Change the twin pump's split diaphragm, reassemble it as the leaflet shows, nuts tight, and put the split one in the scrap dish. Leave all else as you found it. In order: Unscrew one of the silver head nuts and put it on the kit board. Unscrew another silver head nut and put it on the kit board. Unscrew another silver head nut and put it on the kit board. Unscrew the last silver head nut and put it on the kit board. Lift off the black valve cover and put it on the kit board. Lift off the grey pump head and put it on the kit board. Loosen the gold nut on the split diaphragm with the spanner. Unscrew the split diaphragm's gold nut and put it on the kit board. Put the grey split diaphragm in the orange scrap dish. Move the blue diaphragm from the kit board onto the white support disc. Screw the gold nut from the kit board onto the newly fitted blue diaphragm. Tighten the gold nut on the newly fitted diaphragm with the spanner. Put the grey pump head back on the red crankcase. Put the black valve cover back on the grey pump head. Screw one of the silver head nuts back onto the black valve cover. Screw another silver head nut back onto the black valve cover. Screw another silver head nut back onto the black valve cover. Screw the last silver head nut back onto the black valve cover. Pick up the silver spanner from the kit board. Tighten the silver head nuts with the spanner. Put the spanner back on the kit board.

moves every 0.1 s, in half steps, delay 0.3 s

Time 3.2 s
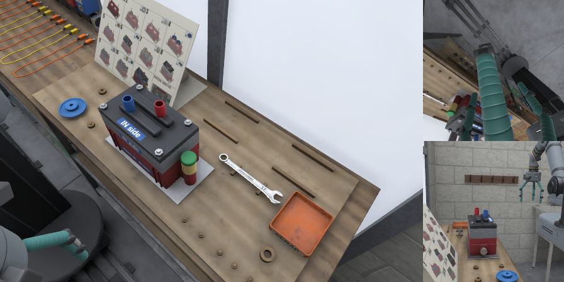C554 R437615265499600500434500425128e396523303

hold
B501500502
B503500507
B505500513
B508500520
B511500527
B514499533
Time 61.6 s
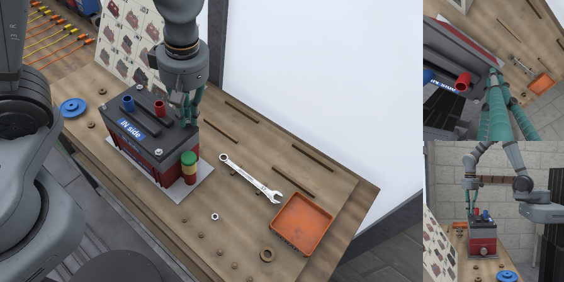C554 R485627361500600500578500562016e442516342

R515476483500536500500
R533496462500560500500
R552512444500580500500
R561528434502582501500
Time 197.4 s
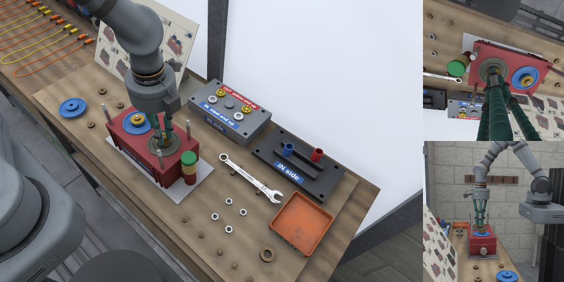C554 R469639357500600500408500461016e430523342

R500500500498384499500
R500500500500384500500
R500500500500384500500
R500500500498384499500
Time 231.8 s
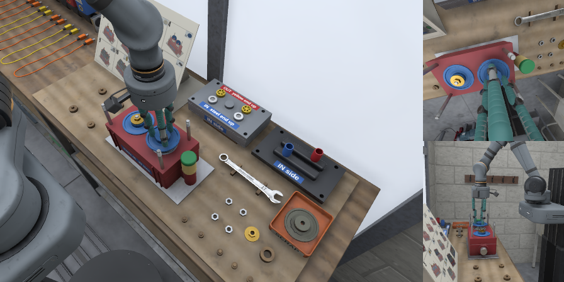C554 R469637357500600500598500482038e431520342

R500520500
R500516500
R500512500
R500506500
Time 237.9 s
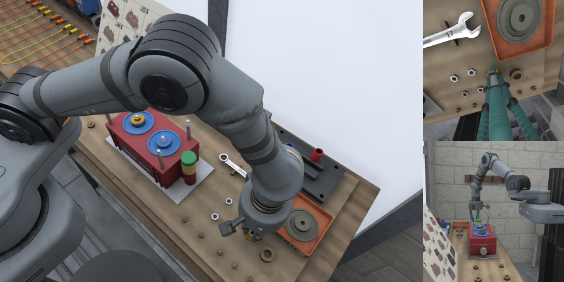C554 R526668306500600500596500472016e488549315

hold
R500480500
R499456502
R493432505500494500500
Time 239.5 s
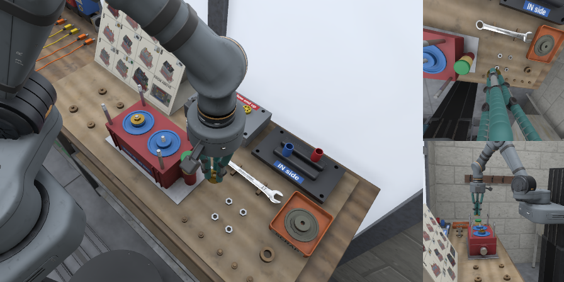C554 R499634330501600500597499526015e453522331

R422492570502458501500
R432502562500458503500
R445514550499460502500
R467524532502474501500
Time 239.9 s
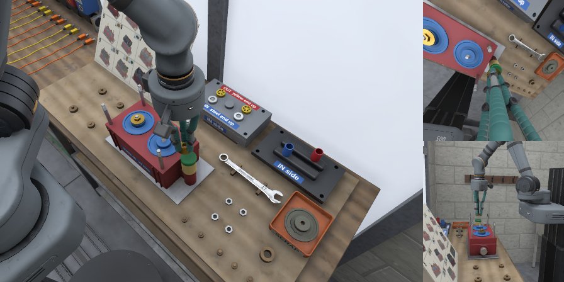C554 R481629346501600500585500553015e436517337

R487526512502490501500
R496516502
hold
hold
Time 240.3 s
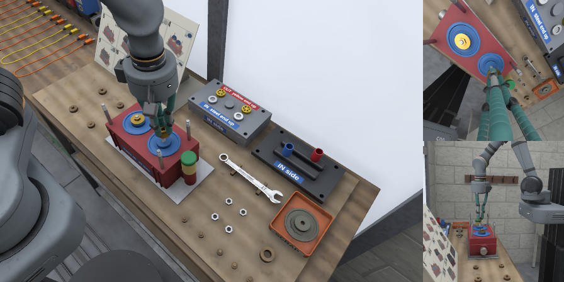C554 R469631357500600499567500574015e429517341

hold
hold
hold
hold
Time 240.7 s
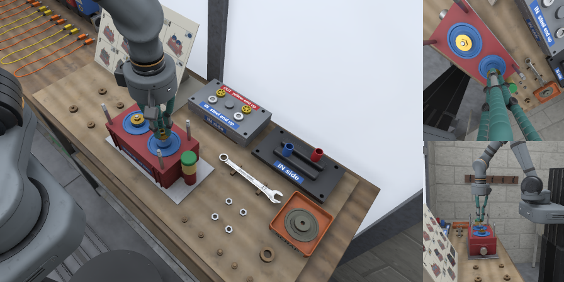C554 R469633357500600500566501575015e431517342

R500508500
R499514502501500498500
R499516502
R500512500
R500510500
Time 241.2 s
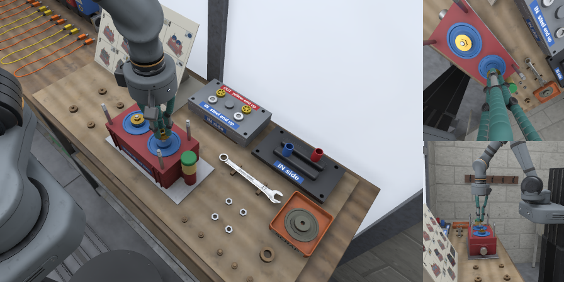C554 R469634357500600500566500575015e431517342

R500510500
hold
hold
hold
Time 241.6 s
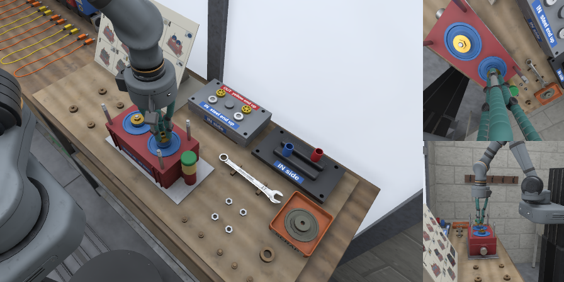C554 R469637357500600500566500575015e432518342

R500504500
R500508500
R500510500
R503506500
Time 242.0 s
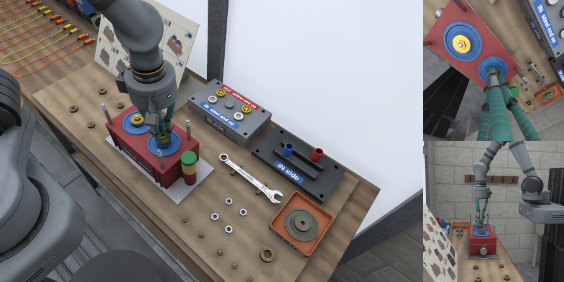C554 R469638357500600500566500575015e433519343

R503504500500508500500
R503504500500518500500
R503504500500534500500
R503504500500552500500e497506500
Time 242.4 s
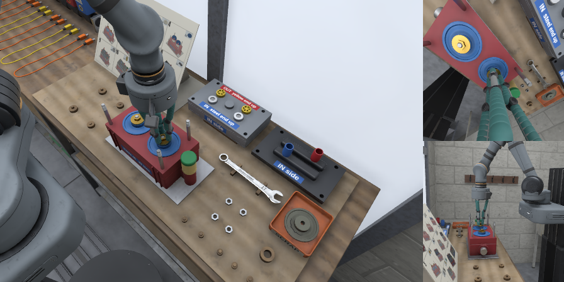C554 R469639357500600500567500574015e434519343

R503504500500578500500
R503504500501602498506
R503504500503612500500
R503504500503614500500
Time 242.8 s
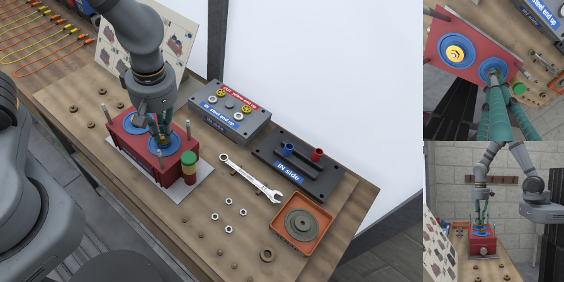C554 R469639357500600500587500549015e433520343

R503504500502614501500
R503504500502612501500
R503504500500614500500e494508500
R502504501500616500500
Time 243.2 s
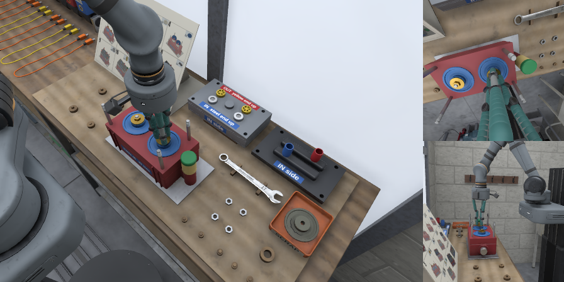C554 R469639357500600500595500468016e433520343

R502504501501614498500
R503504500503614500500
R503504500503614500500
R503504500501616498500
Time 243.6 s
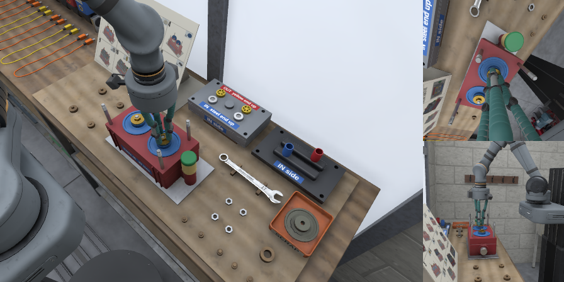C554 R469639357500600500538500407016e432521343

R502504501500616500500
R502504501502614501500
R502504501503612500500
R502504501501614498500
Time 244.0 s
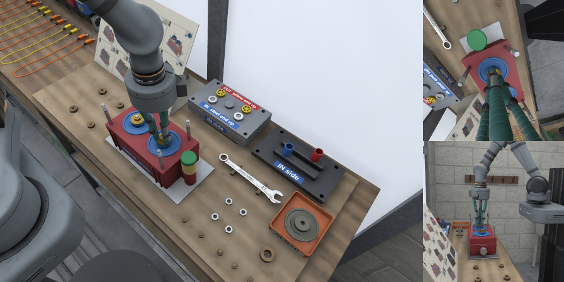C554 R469639357500600500454500411016e432521343

R502504501500614500500e498508499
R502504501502612501500
R502504501501614498500
R502504501500614500500
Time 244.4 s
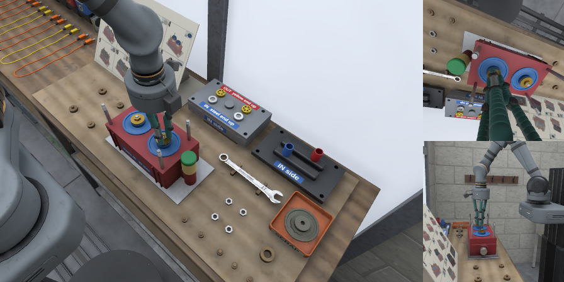C554 R469639357500600500403500477016e432521343

R502504501502616501500
R502504501502606501500
R502504501500568500500
hold
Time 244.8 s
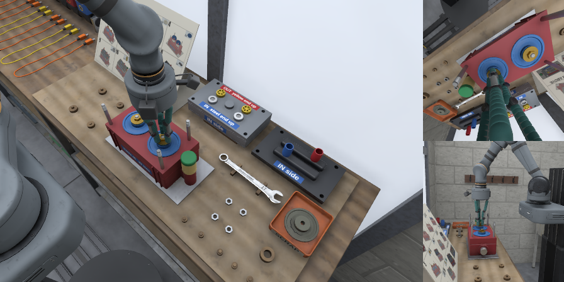C554 R469639357500600500419500558016e431522342

hold
R502504501500502500500
hold
hold
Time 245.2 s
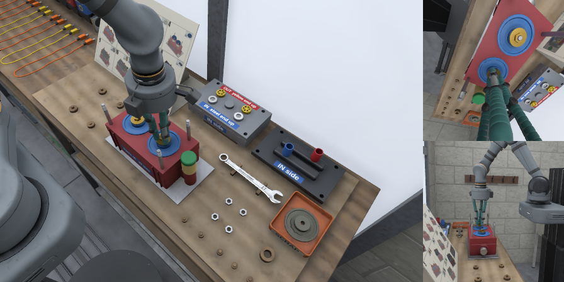C554 R469640357500600500448500585016e431522342

R502500501
hold
hold
hold
R500500500
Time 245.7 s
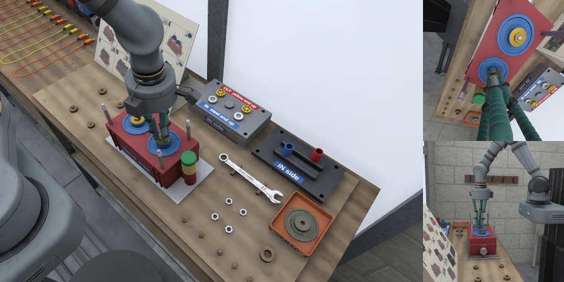C554 R469640357500600500449500586016e431522342

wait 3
R500500500500498500511
R502502501500490500500
R502502501500476500500
R500500500500438500500
R498498499500402500500
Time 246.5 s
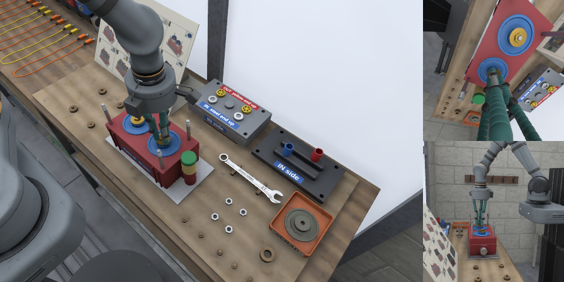C554 R469640357500600500447500585017e431522342

R498498499500384500500
R500498500498382499500
R500500500498382499500
R500500500500382500500
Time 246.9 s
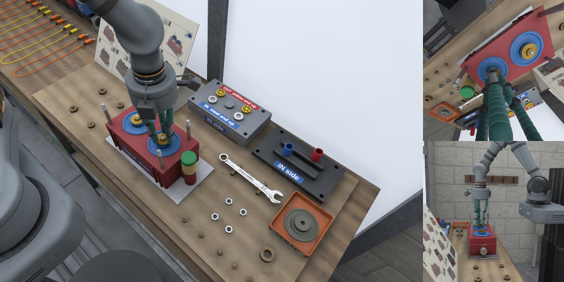C554 R469639357500600500411500545027e431522342

R501500498500384500500
R500500500498382499500e499502502
R500500500497382500500
R498500499499382502500
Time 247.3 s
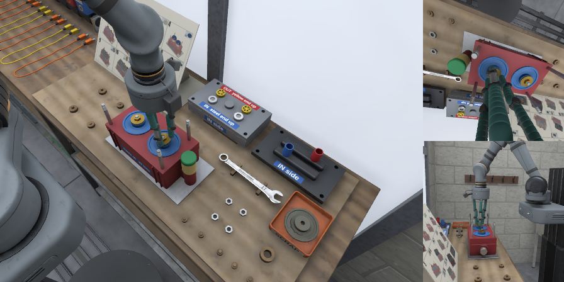C554 R469639357500600500409500458027e432521343

R500500500500382500500
R503500500500384500500
R500500500500382500500
R500500500498382499500
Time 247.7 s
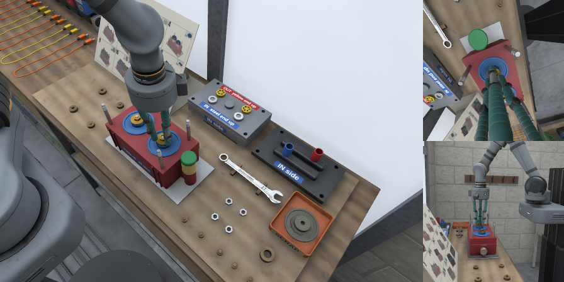C554 R469639357500600500476500403027e432521343

R500500500498382499500e497502500
R500500500499382502500
R500500500499382502500
R502500501498384499500
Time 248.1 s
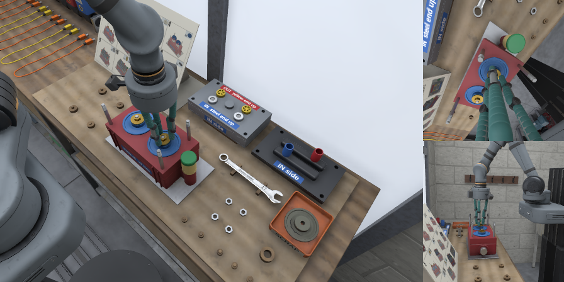C554 R469639357501600500561500421027e433520343

R500502500498382499500
R498500499500382500500
R500500500500382500500
R500500500500386500500
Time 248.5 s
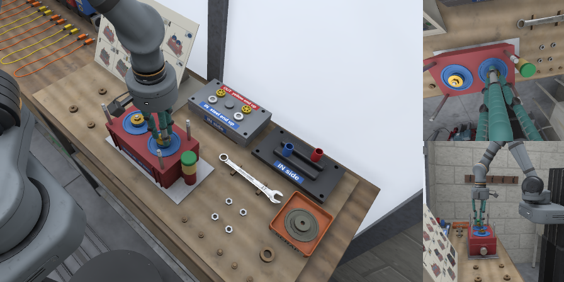C554 R469639357501600500600499499027e433519343

R500502500497414500500
R500504500497446500485
R500504500500468500500
R500504500500490500500e494506500
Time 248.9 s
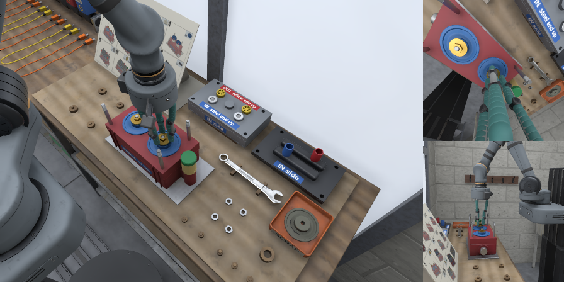C554 R469639357500600500567500574027e435518343

R502502501500542500500
R502502501501590498500
R503502500501612498500
R503502500503616500500
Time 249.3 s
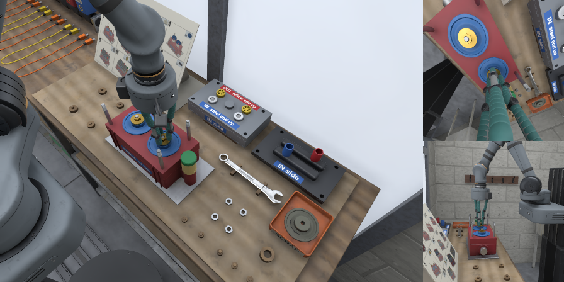C554 R469640357500600500555500584017e435519343

R503502500503614500500
R503502500500616500500
R502502501500616500500
R503502500503616500500
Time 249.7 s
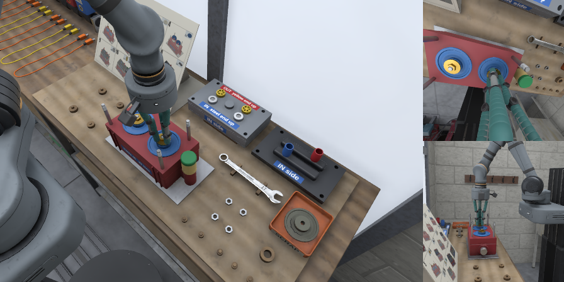C554 R469640357500600500599500516016e434519343

R503502500503616500500
R503502500500616500500
R502502501500616500500
R502502501501618498500
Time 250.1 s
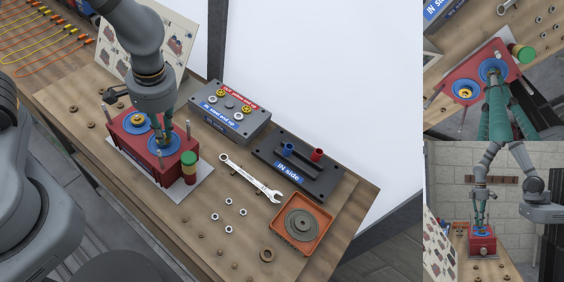C554 R469640357500600500576500435016e434520343

R503502500501616498500
R503502500501616498500
R503502500501614498500e491506498
R503502500503614500500
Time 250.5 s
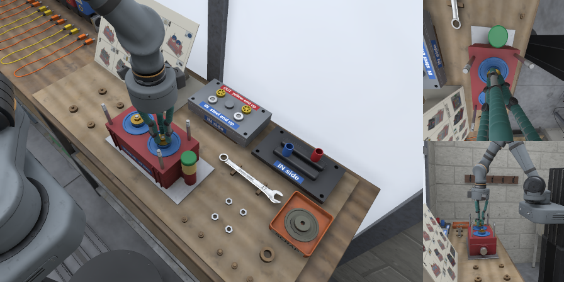C554 R469640357500600500498500400016e433520343

R502502501501614498500
R502502501500616500500
R502502501501614498500
R502502501501616498500
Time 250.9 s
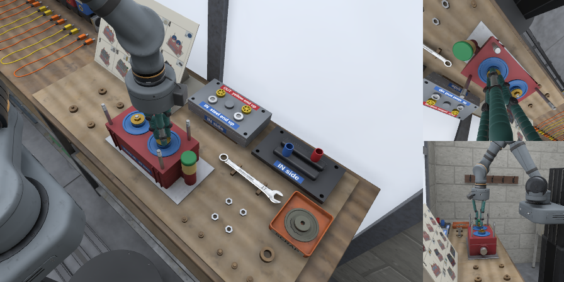C554 R469640357500600500422500437016e433521343

R503502500503614500500
R503502500502614501500
R502502501500614500500
R502502501500606500500
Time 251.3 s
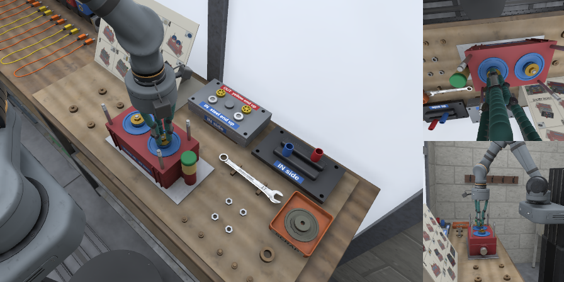C554 R469640357500600500402500519016e432522343

R502502501500568500500
hold
hold
hold
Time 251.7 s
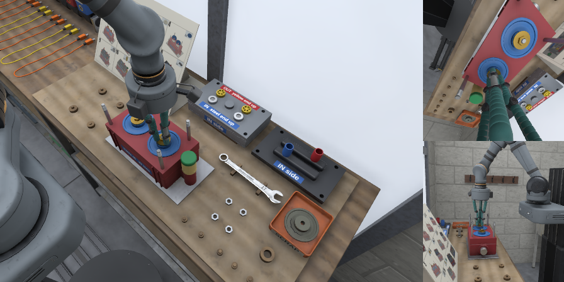C554 R469640357500600500445500584016e432522343

R502500501501490498511
R502500501501474498500e494504495
R502498501500436500500
R502496501498400499500
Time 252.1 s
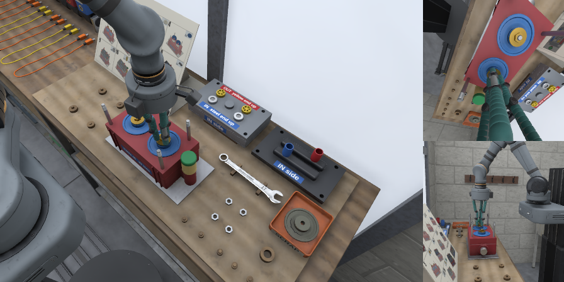C554 R469640357500600500448500586016e432522343

R502496501498386499500
R501496498498382499500
R498500499500382500500
R500500500500382500500
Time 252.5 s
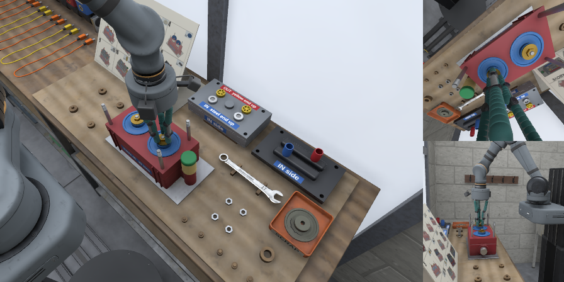C554 R469640357500600500411500545020e432522343

R502500501500382500500
R500500500500384500500e500502500
R498500499500382500500
R498500499498382499500
